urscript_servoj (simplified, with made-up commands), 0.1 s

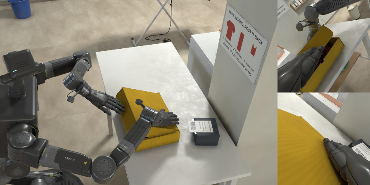R joints 85 27 -65 72 72 -63 21, 666 -83 51, -8 21 -97, 91 41 1, 29, tips 55 104 74, 26 143 98, 4 153 102, -17 144 98, -39 123 85. L joints 91 28 -70 135 51 -96 72, 405 6 116, 13 -6 -99, -89 42 -14, 30, tips 56 -104 75, 27 -143 97, 4 -154 101, -17 -145 97, -40 -123 86. Torso joints 174. Base. Camera 310 -1066 1187, 19 73 -66, 97 -25 0
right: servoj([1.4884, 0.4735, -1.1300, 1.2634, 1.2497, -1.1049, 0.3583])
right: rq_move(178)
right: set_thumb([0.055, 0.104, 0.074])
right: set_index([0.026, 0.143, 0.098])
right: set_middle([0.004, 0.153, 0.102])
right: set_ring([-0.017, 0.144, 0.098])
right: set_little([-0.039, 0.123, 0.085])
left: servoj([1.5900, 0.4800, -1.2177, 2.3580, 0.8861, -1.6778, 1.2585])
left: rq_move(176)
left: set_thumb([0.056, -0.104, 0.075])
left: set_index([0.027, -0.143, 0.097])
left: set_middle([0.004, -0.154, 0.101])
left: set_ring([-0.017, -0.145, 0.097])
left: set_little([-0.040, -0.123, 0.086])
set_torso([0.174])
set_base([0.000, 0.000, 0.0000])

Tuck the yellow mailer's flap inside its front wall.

right: servoj([1.4892, 0.4656, -1.1371, 1.2500, 1.2587, -1.1233, 0.3487])
right: rq_move(217)
right: set_index([0.026, 0.137, 0.103])
right: set_ring([-0.017, 0.145, 0.098])
left: servoj([1.5731, 0.4895, -1.2296, 2.3424, 0.8666, -1.6556, 1.2416])
left: rq_move(178)
left: set_middle([0.004, -0.154, 0.102])
left: set_little([-0.040, -0.122, 0.086])
set_base([0.000, 0.000, -0.0002])
